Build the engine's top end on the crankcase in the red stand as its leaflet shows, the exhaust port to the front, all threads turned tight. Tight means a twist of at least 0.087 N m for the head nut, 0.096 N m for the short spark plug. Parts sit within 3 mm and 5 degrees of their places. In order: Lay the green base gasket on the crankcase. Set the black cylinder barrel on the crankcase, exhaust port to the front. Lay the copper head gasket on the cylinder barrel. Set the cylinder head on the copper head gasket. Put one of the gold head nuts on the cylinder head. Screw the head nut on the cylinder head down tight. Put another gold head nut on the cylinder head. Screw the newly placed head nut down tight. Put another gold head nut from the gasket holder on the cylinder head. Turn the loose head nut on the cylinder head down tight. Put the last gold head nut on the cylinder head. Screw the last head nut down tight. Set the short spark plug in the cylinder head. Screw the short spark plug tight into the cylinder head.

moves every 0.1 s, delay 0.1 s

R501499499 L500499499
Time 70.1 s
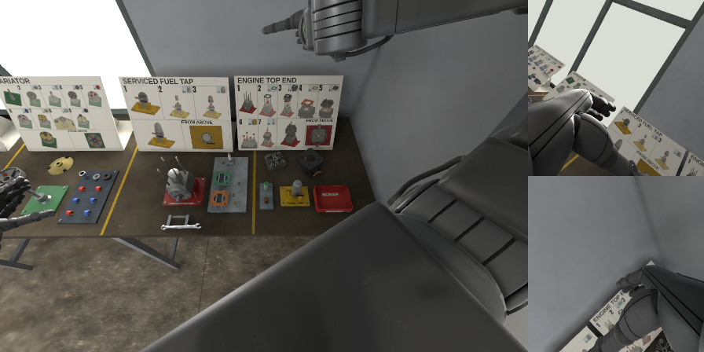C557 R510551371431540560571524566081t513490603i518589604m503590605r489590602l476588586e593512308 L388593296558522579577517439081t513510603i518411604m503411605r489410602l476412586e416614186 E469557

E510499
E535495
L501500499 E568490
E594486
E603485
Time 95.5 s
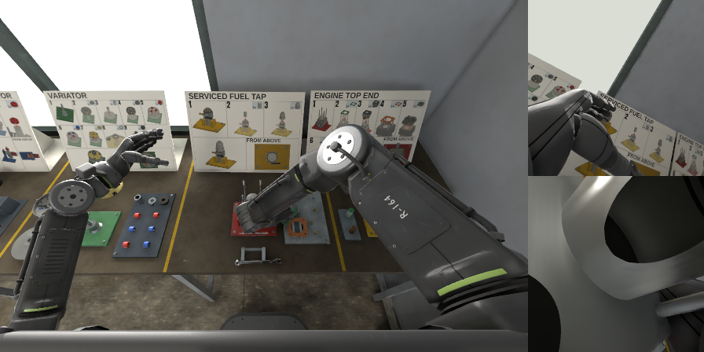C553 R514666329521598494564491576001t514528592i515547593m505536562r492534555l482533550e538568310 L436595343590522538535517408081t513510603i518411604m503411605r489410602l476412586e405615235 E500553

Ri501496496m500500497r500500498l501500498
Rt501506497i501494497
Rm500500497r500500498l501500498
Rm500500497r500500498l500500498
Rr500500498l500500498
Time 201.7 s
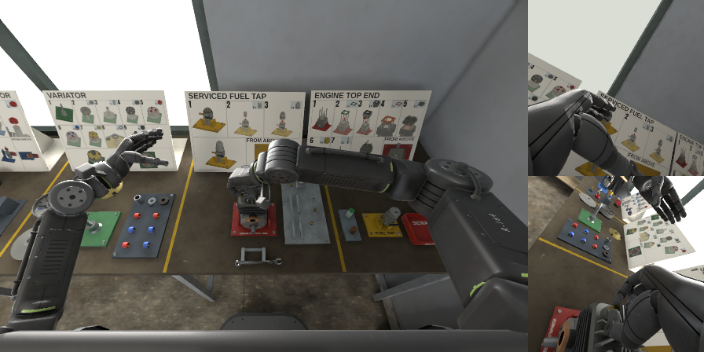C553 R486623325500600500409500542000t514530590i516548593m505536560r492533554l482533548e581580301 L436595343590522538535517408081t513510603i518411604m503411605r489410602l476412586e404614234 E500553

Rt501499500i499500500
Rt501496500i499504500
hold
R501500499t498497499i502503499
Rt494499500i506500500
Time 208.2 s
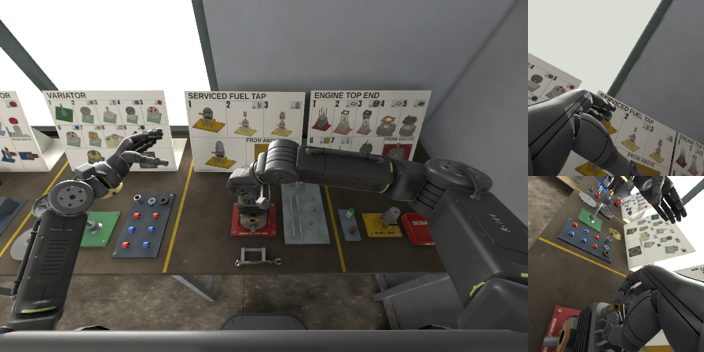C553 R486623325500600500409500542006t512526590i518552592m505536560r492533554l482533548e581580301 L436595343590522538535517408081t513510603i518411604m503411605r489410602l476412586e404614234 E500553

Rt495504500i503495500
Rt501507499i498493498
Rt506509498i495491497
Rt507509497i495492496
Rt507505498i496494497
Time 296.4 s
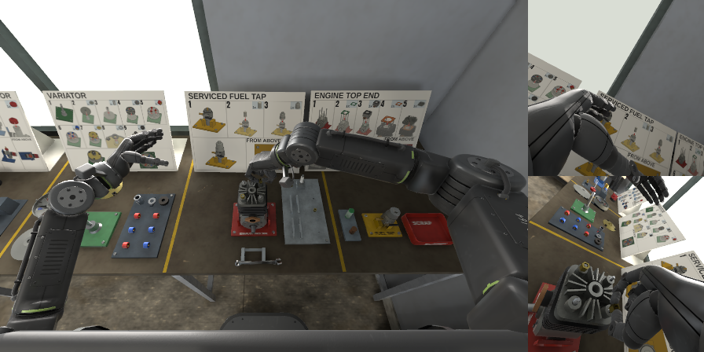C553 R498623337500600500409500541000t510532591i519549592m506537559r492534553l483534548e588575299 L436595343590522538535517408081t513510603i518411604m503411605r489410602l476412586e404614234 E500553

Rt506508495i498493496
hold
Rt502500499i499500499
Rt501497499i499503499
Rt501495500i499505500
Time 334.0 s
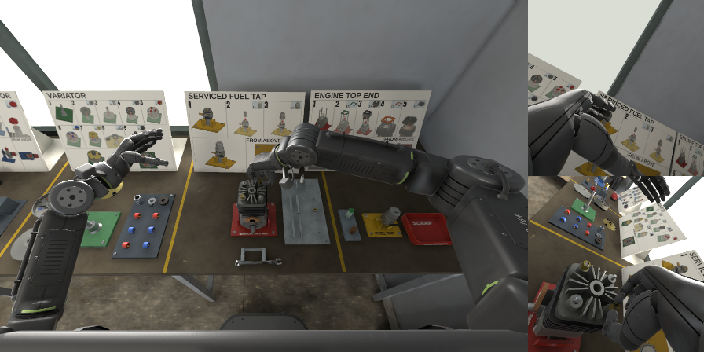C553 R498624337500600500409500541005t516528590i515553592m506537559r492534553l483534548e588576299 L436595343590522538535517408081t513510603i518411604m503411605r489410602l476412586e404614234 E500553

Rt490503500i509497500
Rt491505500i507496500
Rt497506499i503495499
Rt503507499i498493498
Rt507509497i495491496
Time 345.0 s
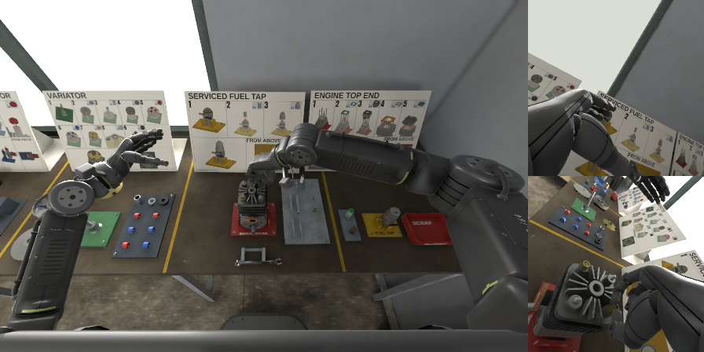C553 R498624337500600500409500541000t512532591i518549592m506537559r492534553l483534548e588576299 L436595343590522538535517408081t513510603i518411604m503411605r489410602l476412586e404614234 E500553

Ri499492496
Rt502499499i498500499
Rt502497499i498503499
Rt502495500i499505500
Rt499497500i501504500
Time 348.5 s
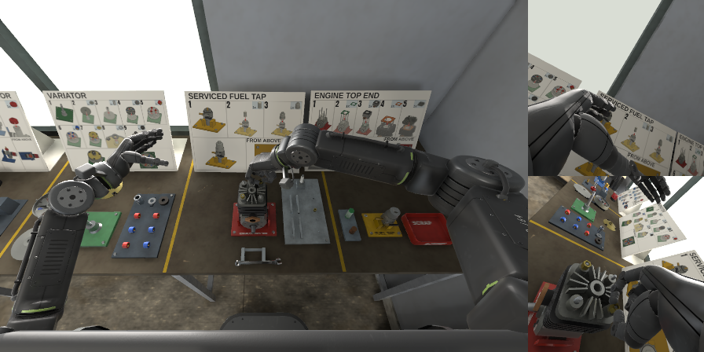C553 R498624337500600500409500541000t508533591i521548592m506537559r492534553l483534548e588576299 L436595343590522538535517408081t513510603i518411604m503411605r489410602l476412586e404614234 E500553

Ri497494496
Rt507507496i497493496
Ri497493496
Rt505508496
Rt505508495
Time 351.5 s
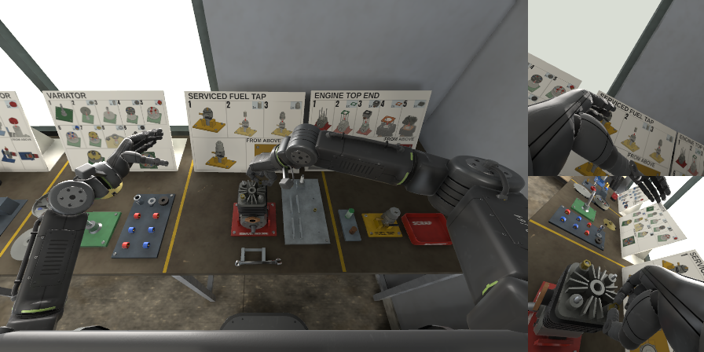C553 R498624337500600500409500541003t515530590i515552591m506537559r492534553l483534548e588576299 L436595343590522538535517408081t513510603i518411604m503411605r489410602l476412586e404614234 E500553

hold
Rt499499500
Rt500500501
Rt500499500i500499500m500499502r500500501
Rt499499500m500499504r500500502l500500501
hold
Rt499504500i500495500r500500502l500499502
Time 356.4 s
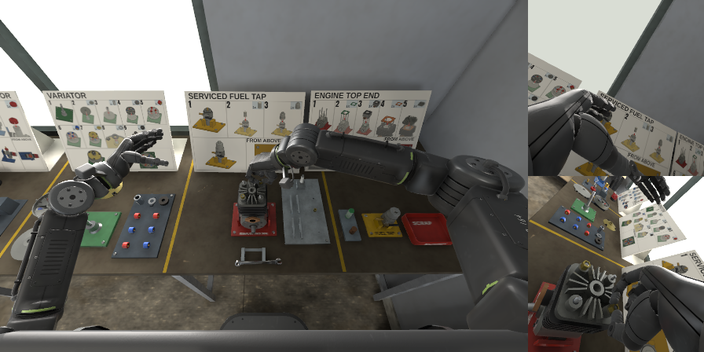C553 R498624337500600500409500541000t512531590i517549593m506537559r492534553l482533548e588576299 L436595343590522538535517408081t513510603i518411604m503411605r489410602l476412586e404614234 E500553

Rt505507495i499492495
Rt505508496
Rt502499500i499501499m500500501
Rt502496500i500504499
hold
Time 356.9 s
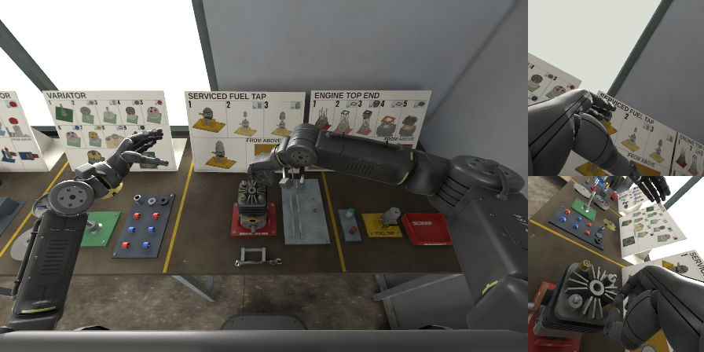C553 R498624337500600500409500541002t515530589i515551592m506537559r492534553l482533548e588576299 L436595343590522538535517408081t513510603i518411604m503411605r489410602l476412586e404614234 E500553

Rt498497500i502503500
Rt494499500i506500500
Rt490501500i508497500
Rt491503500i507496500
Rt497505500i503495500
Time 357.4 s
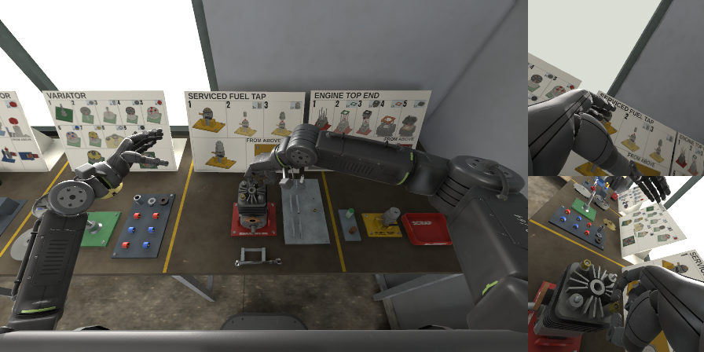C553 R498624337500600500409500541004t508528589i522551592m506537559r492534553l482533548e588576299 L436595343590522538535517408081t513510603i518411604m503411605r489410602l476412586e404614234 E500553

Rt503507499i498493498
Rt507509497i495491496
Rt507506498
Ri496493497
hold
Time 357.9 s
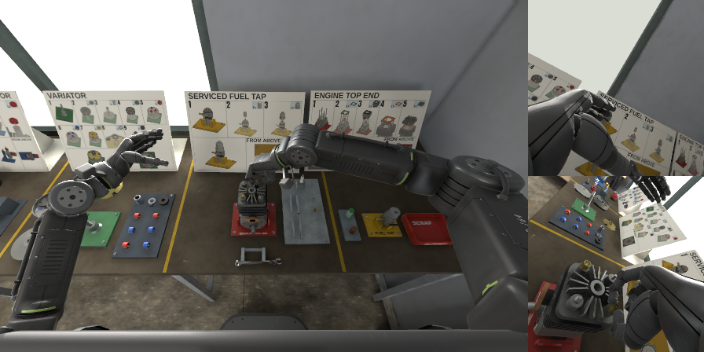C553 R498624337500600500409500541000t509533589i522547592m506537559r492534553l482533548e588576299 L436595343590522538535517408081t513510603i518411604m503411605r489410602l476412586e404614234 E500553

Rt505505497i495493496
Rt505506496
Rt506506496
Ri498493495
Rt505507496
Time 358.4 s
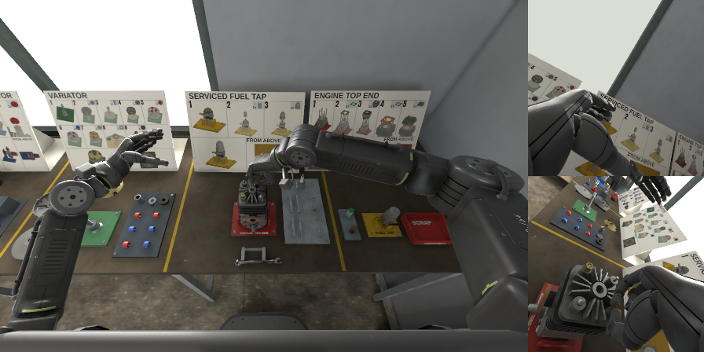C553 R498624337500600500409500541000t513531589i518548593m506537559r492534553l482533548e588576300 L436595343590522538535517408081t513510603i518411604m503411605r489410602l476412586e404614235 E500553

Rt504507496
R503500504t502499500i499501500
Rt501497500i498504500
Rt501496500i498506500
Rt498496500i500504500
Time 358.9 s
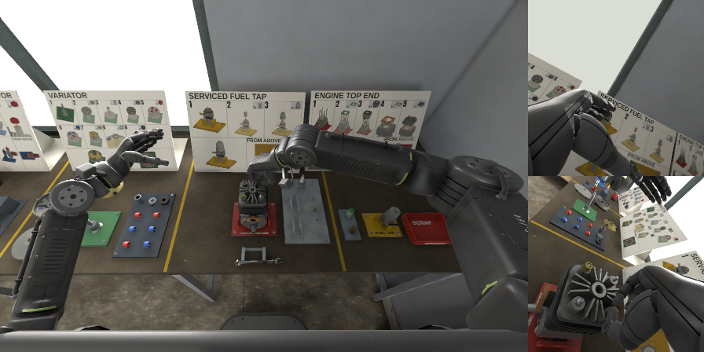C553 R498624337501600500409500541002t516529589i515550593m506537559r492534553l482533548e588576300 L436595343590522538535517408081t513510603i518411604m503411605r489410602l476412586e405614234 E500553

Rt495498500i504502500
Rt491500500i508498500
Rt491503500i509496499
Rt494504500i505495499
Rt500506499i499494498
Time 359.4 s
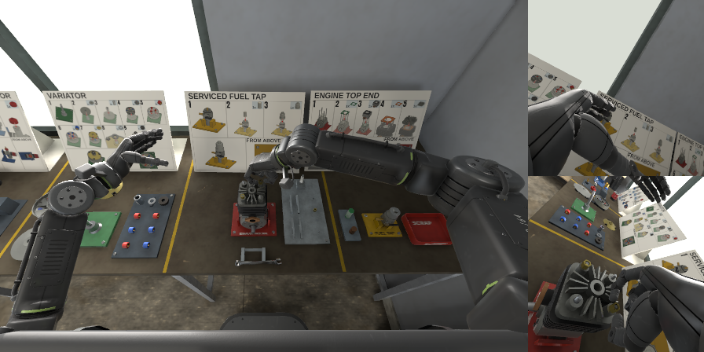C553 R498624337500600500409500541003t507528589i524550592m506537559r492534553l482533548e588576299 L436595343590522538535517408081t513510603i518411604m503411605r489410602l476412586e404614234 E500553

Rt505509498i495492497
Rt507509497i495491496
Rt506505498i496493497
hold
hold
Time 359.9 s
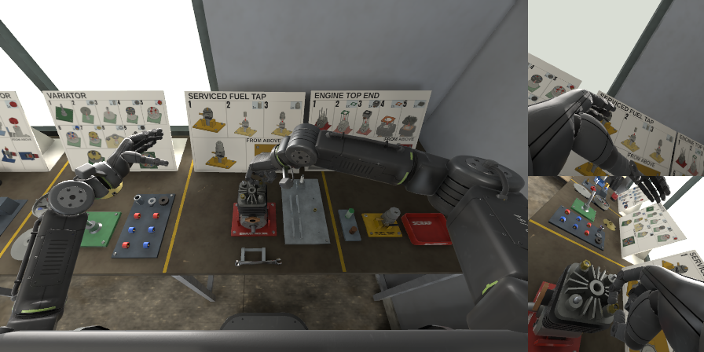C553 R498624337500600500409500541000t507533589i522547592m506537559r492534553l482533548e588576299 L436595343590522538535517408081t513510603i518411604m503411605r489410602l476412586e404614234 E500553

Rt507505497
hold
hold
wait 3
Rt505504497i497495496
Rt503499499i499500498
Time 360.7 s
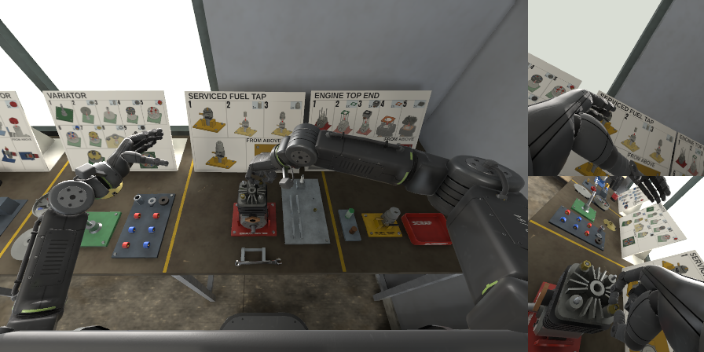C553 R498624337500600500409500541000t507533589i521547592m506537559r492534553l482533548e588576299 L436595343590522538535517408081t513510603i518411604m503411605r489410602l476412586e404614234 E500553

Rt501495500i501504500
Ri501504500
Rt502496500i499504500
Rt504497500i496503500
Rt506498500i495502500
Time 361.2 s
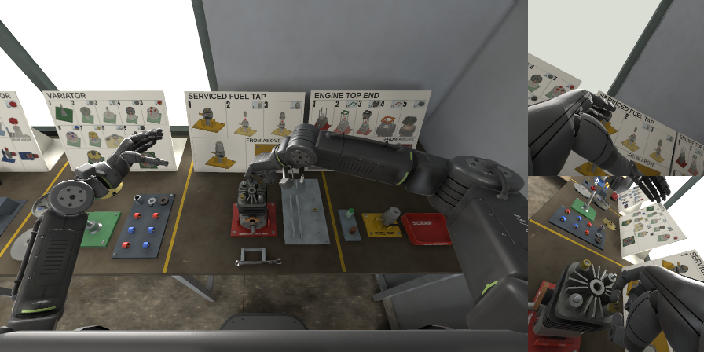C553 R498624337500600500409500541005t510528589i521552592m506537559r492534553l482533548e588576299 L436595343590522538535517408081t513510603i518411604m503411605r489410602l476412586e404614234 E500553

Rt499500500i501500500
Rt500500501i499500500m500500501r500500501
Rt501499502i497500500m500499503r500500502l500500501
hold
Rt502496501i498503500l500500501
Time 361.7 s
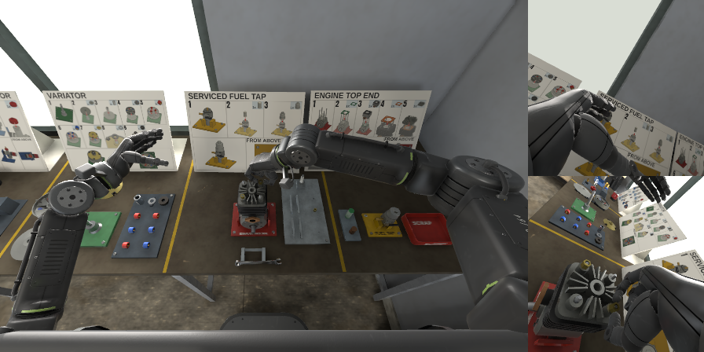C553 R498624337500600500409500541007t513526590i516553592m506537561r492534554l482533549e588576299 L436595343590522538535517408081t513510603i518411604m503411605r489410602l476412586e404614234 E500553

Ri499503500r499500501l500499501
hold
Rl500500501
R500500499
R500500499499500501500
R499501499
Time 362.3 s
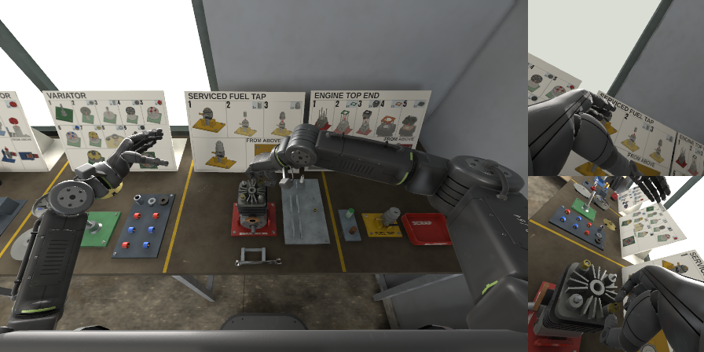C553 R498624337500600500409500541011t514523591i514556592m506536562r491533555l482533550e588576299 L436595343590522538535517408081t513510603i518411604m503411605r489410602l476412586e404614234 E500553

hold
hold
hold
R501499499500502500500
R501499499501504500500t500503500i500497500
R501499499501504500500t500505500i500494500
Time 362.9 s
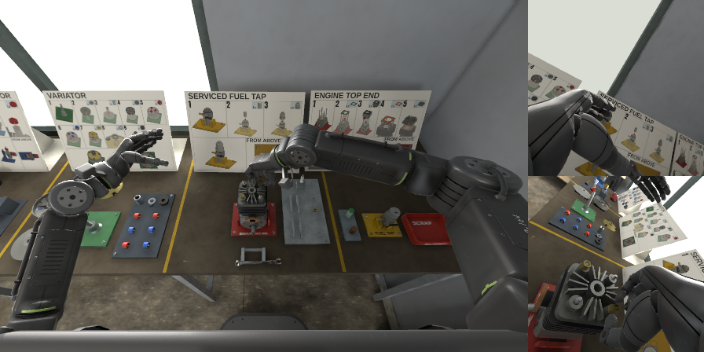C553 R498624337500600499409500542011t514523591i514556592m506536562r491534555l482533550e588576299 L436595343590522538535517408081t513510603i518411604m503411605r489410602l476412586e404614234 E500553

hold
Ri501494500
Ri501494500
Rt500501500i501494500
Rt500502499i500500499
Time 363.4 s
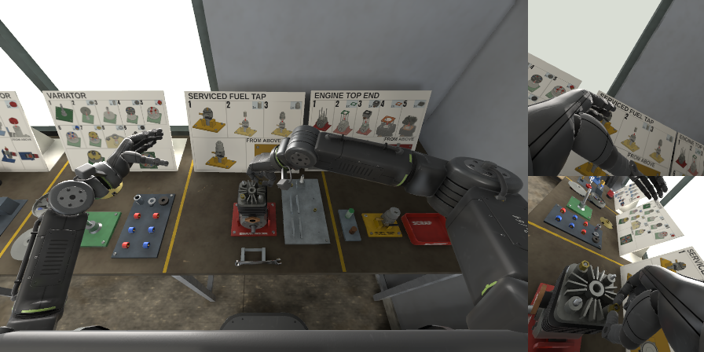C553 R498624337500600500411500545002t514528591i516548593m506536562r491533555l482533550e588576299 L436595343590522538535517408081t513510603i518411604m503411605r489410602l476412586e404614234 E500553

Rt500504500
Rt500505500
R501499498t500499500i500499500
Rt502508495i502490495m500500499r500500499l501500499
Rt503517489i504482489m500500497r500500497l501500498
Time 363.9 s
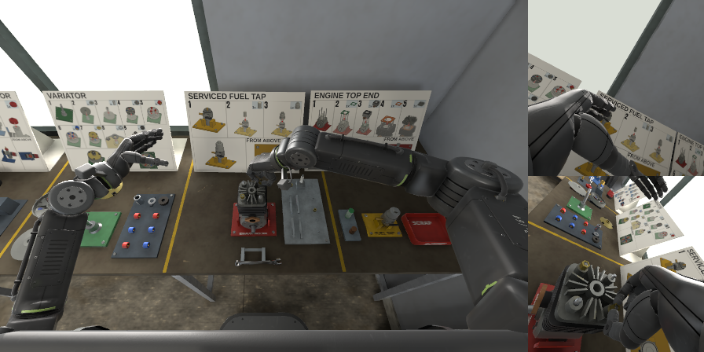C553 R498624337500600500411500545000t514530591i515549592m506536562r491533555l482533550e588577299 L436595343590522538535517408081t513510603i518411604m503411605r489410602l476412586e404614234 E500553

Rt504523484i505478482
Rm500500497l501500498
Rt504523483i505477481m500500497r500500498l500500498
Rr500500498
R501499499500501500500m500500497r500500498l500500498
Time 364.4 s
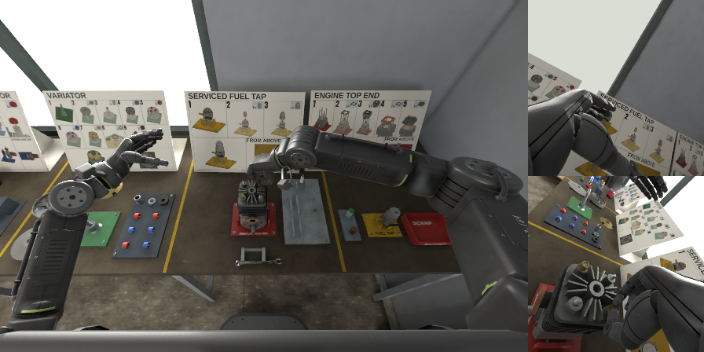C553 R498624337500600500411500545000t514530590i516548592m506537558r491533552l482533548e588577299 L436595343590522538535517408081t513510603i518411604m503411605r489410602l476412586e404614233 E500553

R501500499500506500500
R501500499500512500500i505477481m500500497r500500498l501501498e500500500
R501500498500516500500
R501500498500519500500
R501500499500519500500m500501499r500501498l500500498
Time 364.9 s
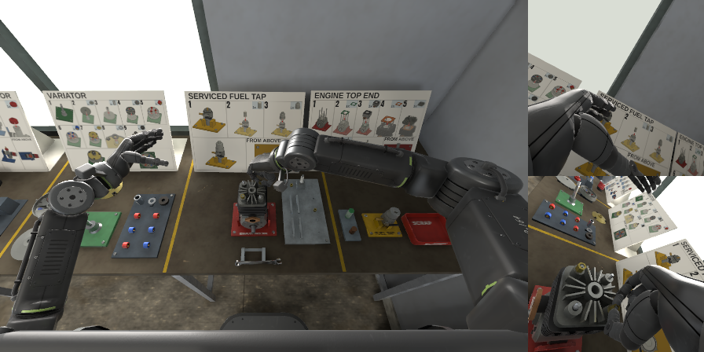C553 R498624337500600500416500555000t514530591i516548592m506537554r492533549l482534545e588577299 L436595343590522538535517408081t513510603i518411604m503411605r489410602l476412586e404614234 E500553

R501500499500520500500
R501500499500520500500
R501500499500520500500
R501500499500520500500
R501500499500519500500
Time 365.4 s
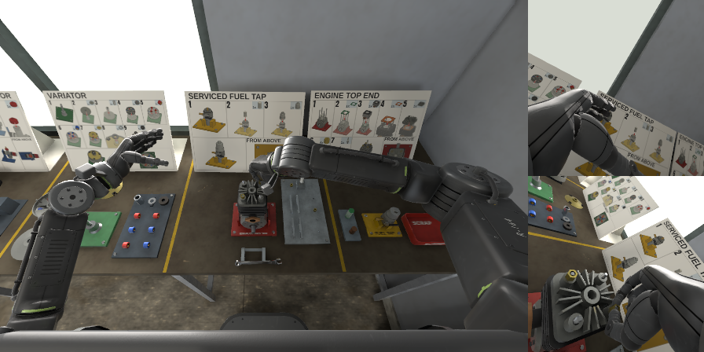C553 R498624337500600500433500574000t513530591i516548592m506538553r492534548l482534543e587579298 L436595343590522538535517408081t513510603i518411604m503411605r489410602l476412586e404614234 E500553

R501500499500514500500
hold
hold
hold
hold
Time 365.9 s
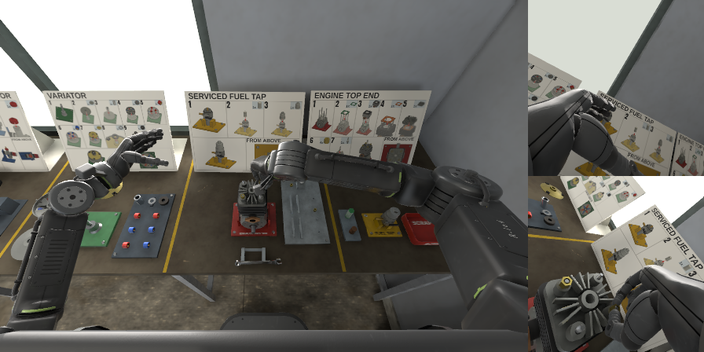C553 R498624337499600500445499583000t513530591i516548592m506538553r492534548l482534543e585582298 L436595343590522538535517408081t513510603i518411604m503411605r489410602l476412586e404614234 E500553

hold
R502500499500506500500
R502500499499511500500
R501500499499515500500e493497505
R501500499500516499500e492491508
R501500498500517499500e491486511
R501500498500517500500e490485511
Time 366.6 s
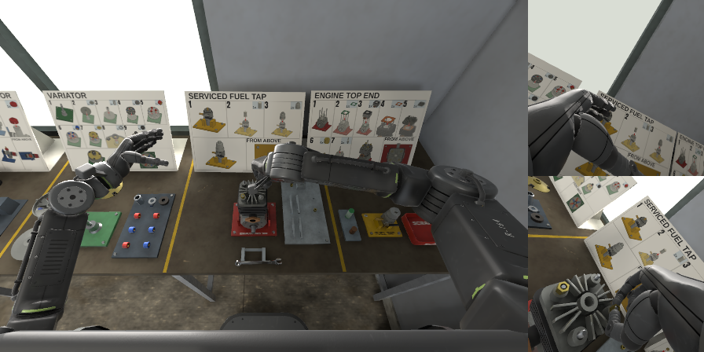C553 R498624337499600500455500590000t512531591i516548592m506538553r492534548l482534543e583581299 L436595343590522538535517408081t513510603i518411604m503411605r489410602l476412586e404614234 E500553

R502500499500518500500e490485511
R502500499500518500500t507523483i505477480m500500499r500501500l500501500e489484511
R502500499500517500500e487483511
R501500499500516500500e486478512
R502500499499512500500
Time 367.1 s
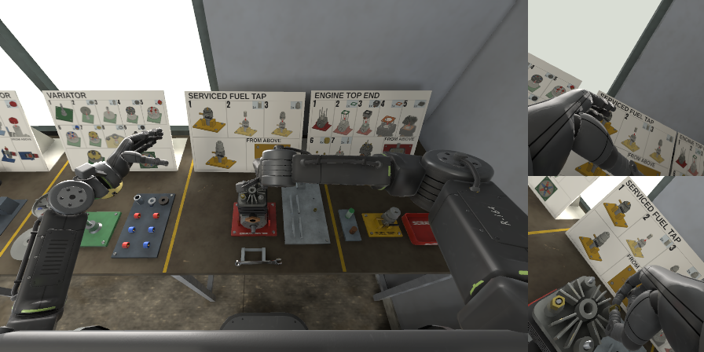C553 R498624337500600500477500597000t512531591i516548592m506538553r492535548l482535543e580575303 L436595343590522538535517408081t513510603i518411604m503411605r489410602l476412586e404614234 E500553

Rr500501499
hold
R502500499500502500500
Re498496502
hold
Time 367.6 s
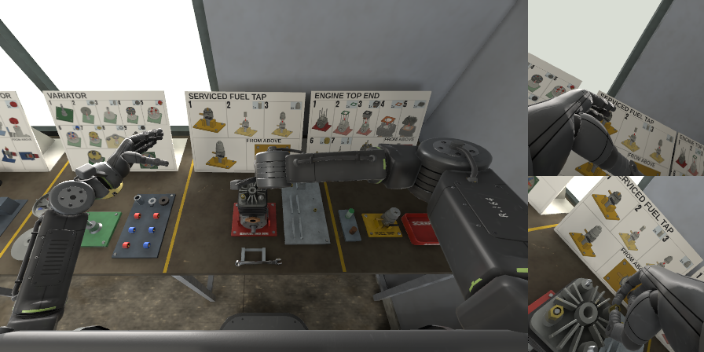C553 R498624337499600500487500599000t512530591i516548592m506538552r492536547l482535543e577571305 L436595343590522538535517408081t513510603i518411604m503411605r489410602l476412586e405614234 E500553

hold
hold
hold
Rt506518488i503481486
Rt502507497i501493496
Rt500499500i500501500
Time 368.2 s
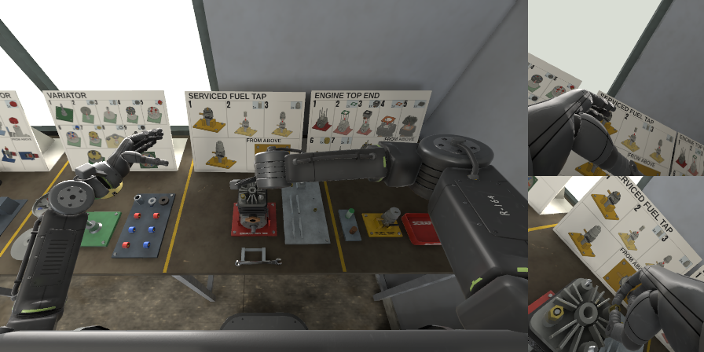C553 R498624337499600500487500599000t512530591i516548592m506538552r492536547l482535543e577570306 L436595343590522538535517408081t513510603i518411604m503411605r489410602l476412586e405614234 E500553

Rt500498500
Rt500498500i499502500
Rt500497500i499504500m500500502r500499501l500499501
Rt501493500i499507499m500499505r500499504l501499503
Rt502494500l501498503
